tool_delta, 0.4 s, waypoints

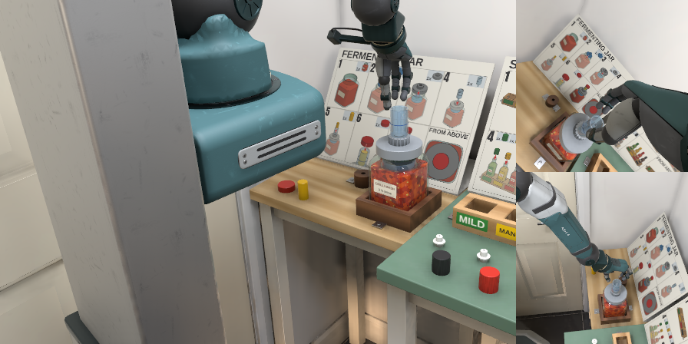R 234 377 1087, 0 100 0, 57 0 82, 43, tips 15 18 125, 24 75 126, 6 76 126. Base. Camera 635, -4 43 90, 99 10 0

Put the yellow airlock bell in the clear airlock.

R617481559498500475499t500500500i499500500m500499500
